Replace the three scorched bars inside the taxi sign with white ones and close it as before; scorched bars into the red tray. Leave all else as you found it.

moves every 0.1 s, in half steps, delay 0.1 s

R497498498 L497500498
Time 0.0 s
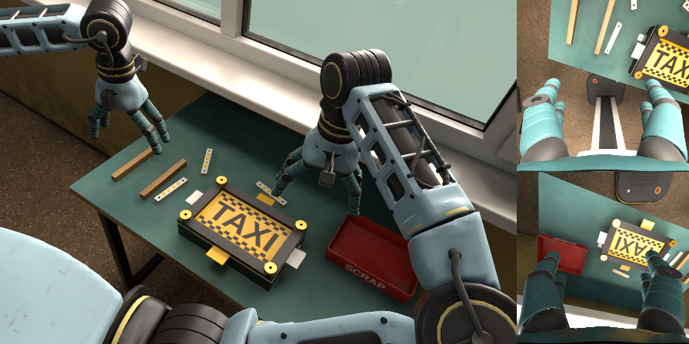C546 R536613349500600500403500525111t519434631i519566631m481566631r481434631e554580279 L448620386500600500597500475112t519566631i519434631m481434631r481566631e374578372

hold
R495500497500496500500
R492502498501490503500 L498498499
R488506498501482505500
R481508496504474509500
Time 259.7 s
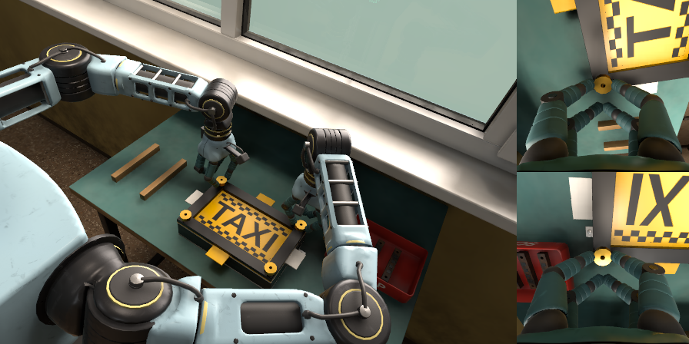C546 R543663373500600500420499560019t518482630i519518631m481507627r481495627e539619297 L491663403500600500424500435020t518518631i519482631m481494627r481507627e414605413

R506498485500596500500 L511498504501596498500t500490497i498516494m500503499r500497499
R502498492500550500500m500496498r500505498 L506498501500550500500i498516494m500504498
L500498500i498516494
Rt500509497i500485494m500497498r500503498 Li498515494m500503499
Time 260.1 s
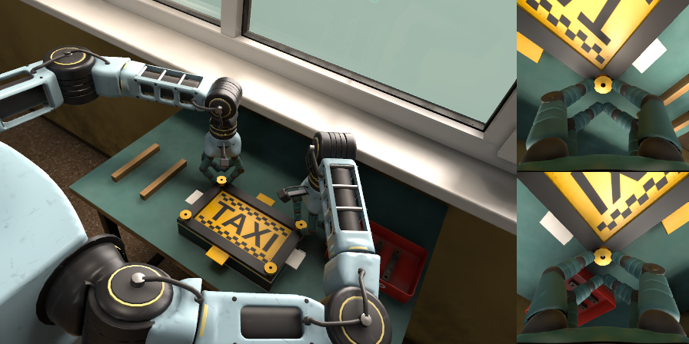C546 R544663371500600500472500596020t518482631i519518631m481507628r481494628e539619295 L493663404500600500400500493020t518518631i519482631m481494627r481507627e417606411

Rt500506498i501490496m500502500r500498500 Li498515494m500502499
Rt500505499i500492498m500501500r500499500 Lt500493498i499511496r500498499
R498496499500496500500t500502499i500497499m500499500 L497496501501498498500t500498500i500504499m500501500r500499500
R497496501500494500500t500499500i500501500m500499500 L496496500501494498500t500501500i500499500m500499500r500501500
R497494501500490500500t500497500i500503500m500502500r500498500 L496494500500490500500t500503500i500497500m500497500r500503500
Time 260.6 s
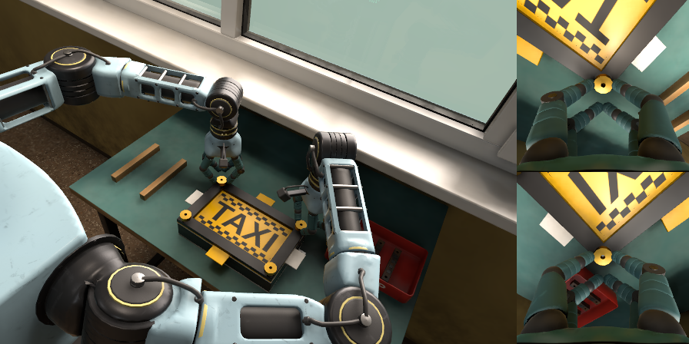C546 R544662371500600500473500596021t518482631i519519631m481508628r481493628e539619295 L493663404500600500400500494021t518519631i519482631m481493628r481507628e417606411

R496494502501478498500t500495500i500504500m500505500r500496500 L494494499500478500500t500505500i500495500m500495500r500505500
R493494508501440498500t500492500i500507500m500513502r500486502 L489494496500440500500t500508500i500492500m500487502r500513502
R488496514500398500500t500496500i500504500m500514503r500485503 L481498494500398500500t500504500i500495500m500486503r500514503
R482498515500368500500r500487502e501492519 L478498490500368500500m500488503r500512503
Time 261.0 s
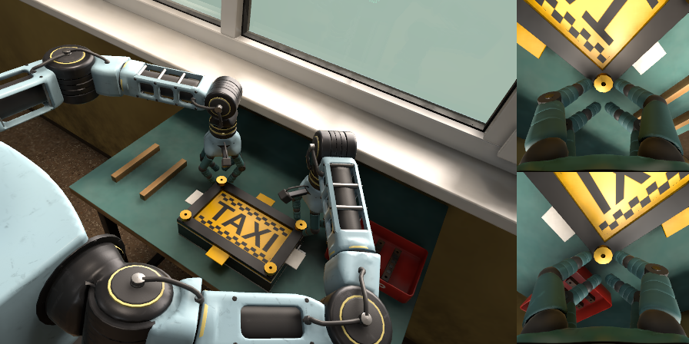C546 R544662371500600500459500591031t518476631i519524631m481513628r481488628e539619296 L493662404500600500402500479031t518525631i519477631m481488628r481513628e416605412

R479498513500358500500m500507501 L478500485500358500500m500492502
R476498509500356500500m500504501r500496501 L483498481500356500500r500504501
R476498505500356500500 L488498477500354500500
R475498500500354500500 L492498477498354499500
